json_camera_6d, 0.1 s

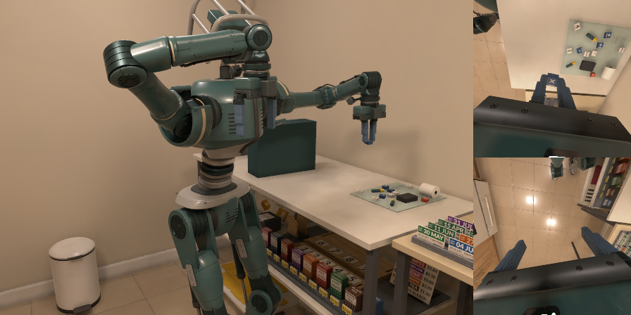R 49 -74 966, 2 97 24, 65 -20 73, 110. L 481 -70 1443, 5 97 24, 93 -14 35, 21. Base. Camera 562, -2 -97 -24
{"right": {"position": [0.049, -0.074, 0.966], "rotation": [-0.760, -0.145, 0.634, 0.650, -0.197, 0.734], "gripper": 0.110}, "left": {"position": [0.481, -0.070, 1.443], "rotation": [-0.375, -0.199, 0.905, 0.926, -0.135, 0.353], "gripper": 0.021}, "base": [0.000, 0.000, 0.000]}

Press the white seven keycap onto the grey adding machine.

{"right": {"position": [0.049, -0.074, 0.965], "rotation": [-0.760, -0.145, 0.634, 0.650, -0.197, 0.734], "gripper": 0.110}, "left": {"position": [0.522, -0.053, 1.485], "rotation": [-0.544, -0.155, 0.825, 0.836, -0.191, 0.515], "gripper": 0.013}, "base": [0.000, 0.000, 0.000]}
